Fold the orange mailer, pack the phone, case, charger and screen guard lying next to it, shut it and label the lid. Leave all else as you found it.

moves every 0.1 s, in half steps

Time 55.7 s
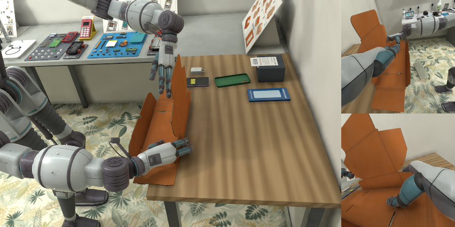C538 R481691442528550582595474483071t534515654i530605655m506607654e331658420 L467668516461592492477499597035t572372592i537323620m506310626e404619621

Ri500497500m500496500 L479474543504476535500
Rt488502499m500496500 L484486528503484524500
Rt488500499m500497500
Rm500497500
hold
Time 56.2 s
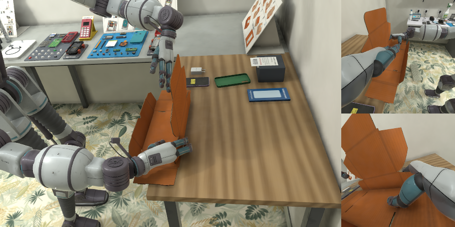C538 R481691443529550581595473483067t534515653i530604655m506601654e332658421 L464665521450586489468493595035t572372592i537323620m506310626e401617626

hold
Rt488500500
Ri500500499
Rt488499500 L501504498
L498506499
Rm500501500
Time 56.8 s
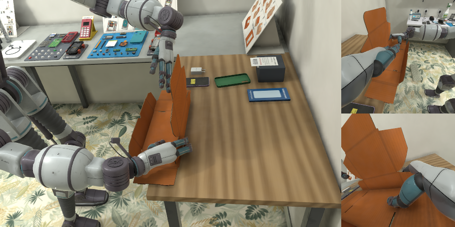C538 R481691443529550581595473483067t534515653i530604654m506601654e332658421 L463665521450586490468493595035t572372592i537323620m506310626e401617626

hold
L503502500
hold
Lt505502501
Lt529526511i498504504m500502500
Lt536566531i495510508m500513506
Lt510605546i493513509m499523506
